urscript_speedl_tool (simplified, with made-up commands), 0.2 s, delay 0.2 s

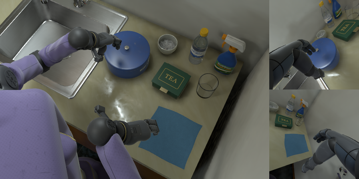R -5 867 249, 0 100 0, 96 0 28, 83, tips 17 -11 104, 26 92 107, 7 92 107. L -121 982 617, 0 100 -1, -69 -1 -72, 66, tips 17 1 105, 26 -81 106, 7 -81 106. Camera 1161, -2 91 42, 100 2 0

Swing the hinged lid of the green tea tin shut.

halt
